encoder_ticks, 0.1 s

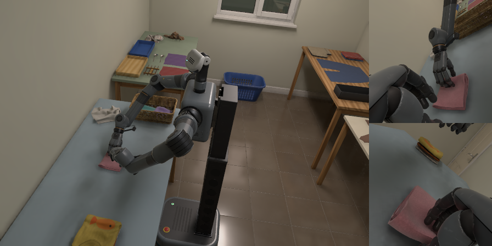R joints 66 38 -104 76 -18 23 80, 511 54 824, 2 21 -98, 5 98 21, 30, tips 17 23 124, 26 70 125, 6 69 125, -14 67 121. L joints 43 115 -87 129 3 22 61, 411 274 983, 14 -20 -97, -55 80 -24, 28, tips 17 -24 124, 25 -68 125, 6 -69 124, -15 -69 121. Torso joints 711. Base. Camera -17 1423 2098, 7 -82 -57, -98 -15 9
2799,2475,867,2910,1841,2306,2955,30,17,23,124,26,70,125,6,69,125,-14,67,121,2535,3359,1059,3516,2081,2297,2740,28,17,-24,124,25,-68,125,6,-69,124,-15,-69,121,711,0,0,2048

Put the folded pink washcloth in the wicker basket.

2801,2469,863,2906,1841,2302,2959,22,17,26,124,26,65,125,6,64,125,-14,63,121,2535,3358,1060,3515,2079,2297,2742,27,17,-24,124,26,-69,124,6,-69,124,-14,-69,121,711,0,0,2048
